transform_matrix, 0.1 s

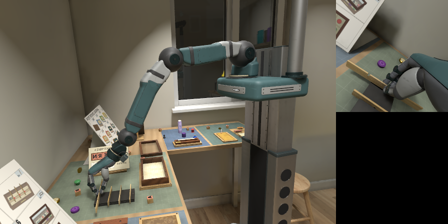R 734 62 43, 9 15 -99, 99 -13 7, 0, tips 15 38 124, 24 52 125, 6 53 125. Base. Camera 638 832 503, -25 -94 -21, -96 27 -5
matrix: 0.117 0.989 0.087 0.734 0.981 -0.129 0.146 0.062 0.155 0.069 -0.985 0.043; gripper: 0.000; thumb: 0.015 0.038 0.124; index: 0.024 0.052 0.125; middle: 0.006 0.053 0.125
base: 0.000 0.000 0.000

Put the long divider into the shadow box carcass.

matrix: 0.113 0.990 0.086 0.729 0.981 -0.125 0.146 0.067 0.156 0.068 -0.985 0.065; thumb: 0.016 0.044 0.122; index: 0.023 0.048 0.124; middle: 0.006 0.051 0.124
